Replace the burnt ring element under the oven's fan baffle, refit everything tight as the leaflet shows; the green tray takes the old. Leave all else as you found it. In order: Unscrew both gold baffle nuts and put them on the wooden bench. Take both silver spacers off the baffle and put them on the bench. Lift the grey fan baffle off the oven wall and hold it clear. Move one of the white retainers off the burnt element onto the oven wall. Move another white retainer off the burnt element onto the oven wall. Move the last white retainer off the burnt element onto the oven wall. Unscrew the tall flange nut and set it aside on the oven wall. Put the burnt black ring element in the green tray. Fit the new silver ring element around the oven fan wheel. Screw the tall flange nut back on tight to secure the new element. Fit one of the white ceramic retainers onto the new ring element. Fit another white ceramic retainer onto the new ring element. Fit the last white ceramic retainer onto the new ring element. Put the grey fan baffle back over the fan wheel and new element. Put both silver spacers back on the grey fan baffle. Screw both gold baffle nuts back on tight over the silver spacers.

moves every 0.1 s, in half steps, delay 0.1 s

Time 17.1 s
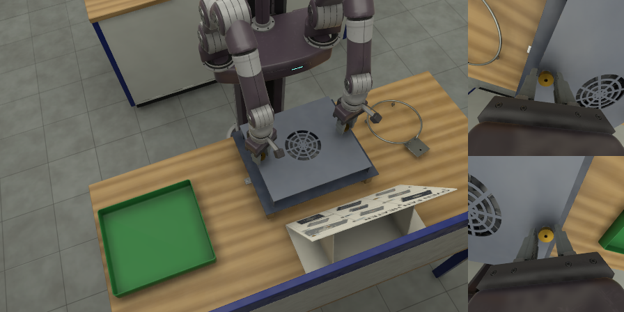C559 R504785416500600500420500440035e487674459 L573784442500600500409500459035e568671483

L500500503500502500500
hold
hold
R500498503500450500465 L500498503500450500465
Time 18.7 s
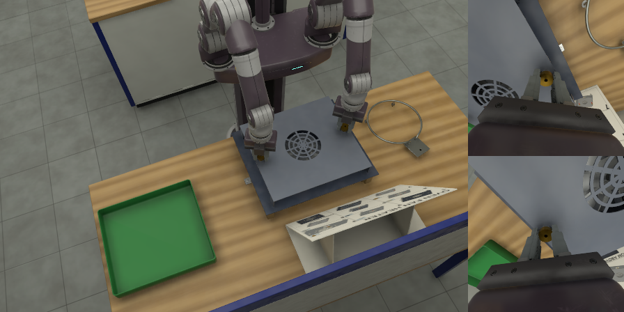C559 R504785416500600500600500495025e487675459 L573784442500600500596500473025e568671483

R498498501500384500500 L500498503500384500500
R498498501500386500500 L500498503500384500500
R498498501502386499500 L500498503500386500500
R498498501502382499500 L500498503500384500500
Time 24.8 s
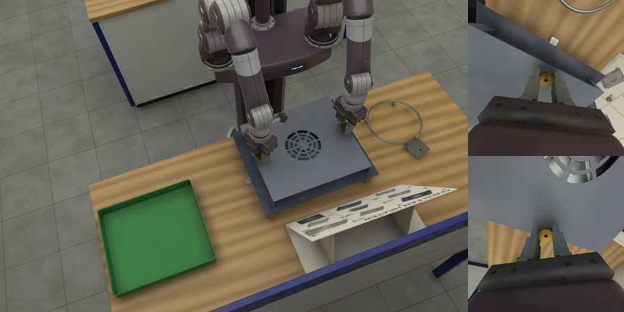C559 R504784416501600500588499453026e487675460 L573784442500600499576500435027e568671484

R498498501500384500500 L498498501500384500500
R500498500500382500500 L498498501500382500500
R500498500500386500500 L498498501500386500500
R500498500500386500500 L498498501500386500500
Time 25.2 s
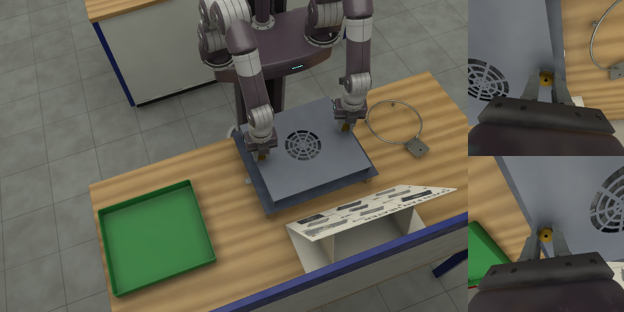C559 R504784416500600500592500539026e487674459 L573784442500600500599500517027e568672484

R500498500500382500500 L498498501500384500500
R501498502502382499500 L498498501500382500500
R501498502502384499500 L498498501500384500500
R501498502502384499500 L498498501500384500500
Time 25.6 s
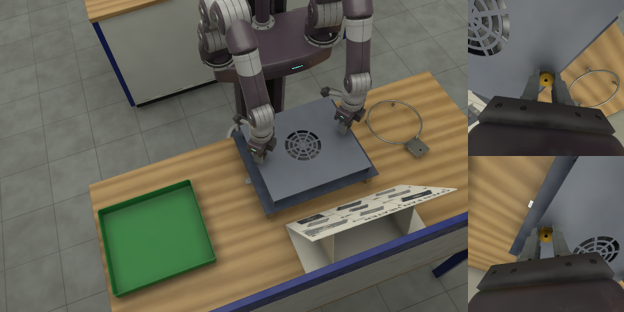C559 R504784416499600500528500596026e487674459 L573784442500600500548500587027e568672484

R501498502500384497500 L498498501500384500500
R501498502500384497500 L500498503500384500500
R498498501502384499500 L500498503500384500500
R498498501500384500500 L500498503500384500500
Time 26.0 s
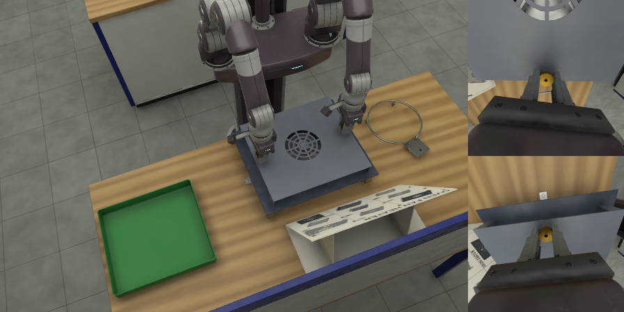C559 R504784416500600500443500582025e487674459 L573784442500600500463500593027e568672484

R498498501500384500500 L500498503500382500500
R500498500500384500500 L500498503500384500500
R500498500502392499500 L500498503500394500500
R500498500502434499500 L500498503500436500500
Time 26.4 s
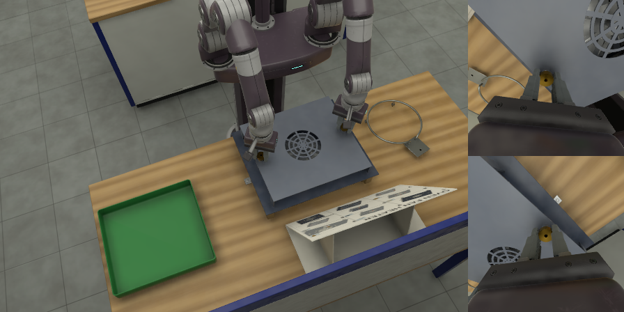C559 R504784416500600500402500518025e487674459 L573784442500600500408500539027e568672484

L500500503500476500500
R500498500499496498500
hold
hold
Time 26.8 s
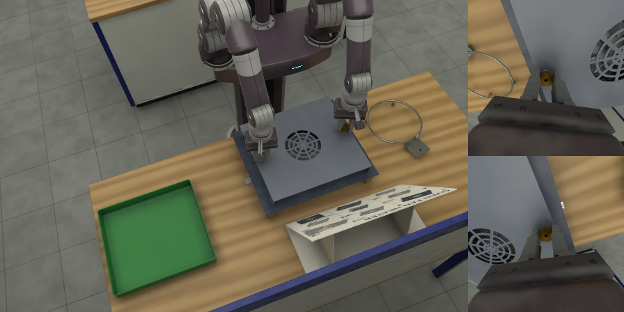C559 R504784416500600500401500488025e487674459 L573784442500600500401500510027e568672484

R500498500500552500510 L500500503500550500510
R500498500498600501500 L498500501500600500508
R500498500497616500500 L500498503500616500500
R500500503498618501500 L500498503500616500500
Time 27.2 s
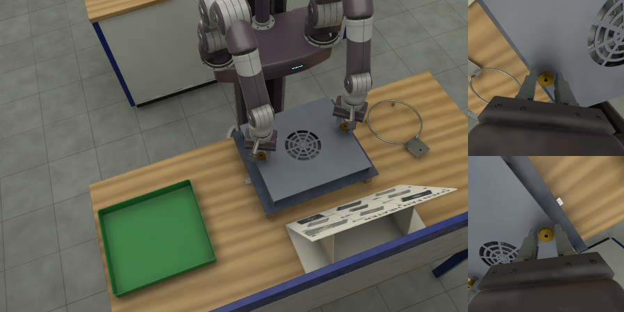C559 R504784416500600500406500535035e487674459 L573784442500600500417500556035e568672484

R498500504500616500500 L498498501500616500500
R498498504500616500500 L498498501500618500500
R500498503500616500500 L500498500500616500500
R500498503498616501500 L501498502501616502500
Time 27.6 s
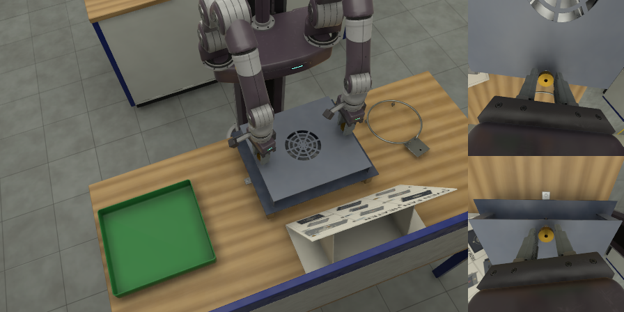C559 R504784416500600500470500595035e487674459 L573784442500600500492500600035e568672484

R500498503500616503500 L500498503501616502500
R500498503500614500500 L498498501500614500500
R500500500500616500500 L498498501500616500500
R498500501500616500500 L500498503500616500500
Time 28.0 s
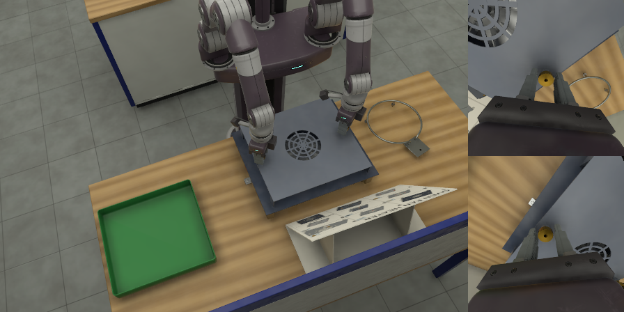C559 R504784416500600500555500584035e487675459 L573784442500600500572499569035e568672483

R498498501500616500500 L500500503500616500500
R500498503498614501500 L498500501500614500500
R501498502498616501500 L498498501500616500500
R501498502500616500500 L501498502500616500500
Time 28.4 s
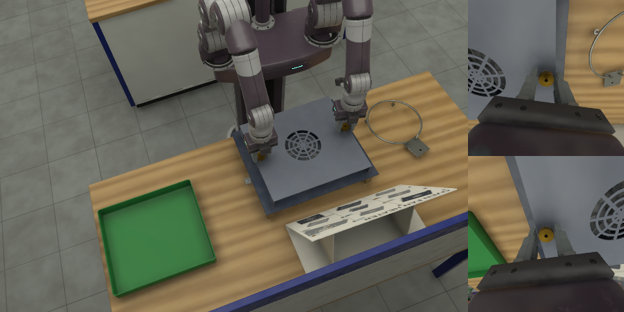C559 R504784416500600500600500509035e487675459 L573784442501600500599499487035e568672484

R498498501500616500500 L501498502500616500500
R498498501500616500500 L498498501500616500500
R500498503498614501500 L498498501500614500500
R500498503498614501500 L500498503500614500500
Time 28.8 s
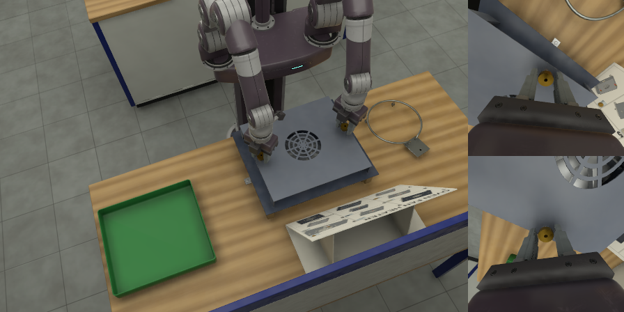C559 R504784416500600501577500436035e487675459 L573784442500600500561500421035e568672484

R500498503498616501500 L500498503500616500500
R498498501500618500500 L500498503500618500500
R500498500499616498500 L498498501500616500500
R498498501498608501500 L498498501500608500500
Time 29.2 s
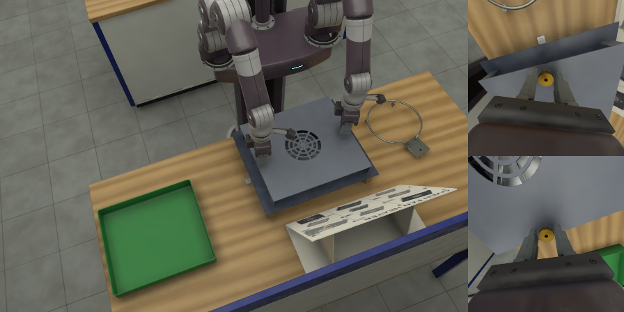C559 R504784416500600500488500401035e487675459 L573784442500600500466500406035e568672484

R500498503498566501500 L500498503500566500500
hold
hold
R498498501500500500500
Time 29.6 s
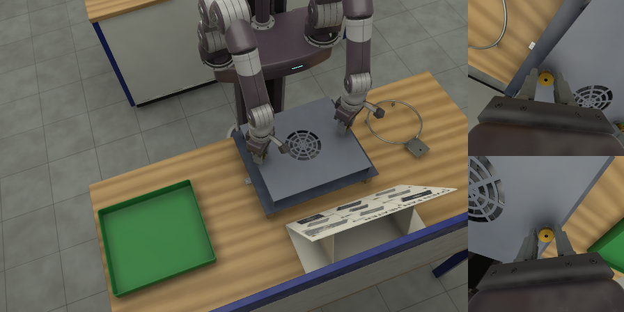C559 R504784416500600500450500414035e487674460 L573784442500600500431500427035e568672484

hold
R498500501500492500465 L500500500498492501465
R500500503500450500500 L500500500500450500500
R500498503500406500500 L498498501500406500500
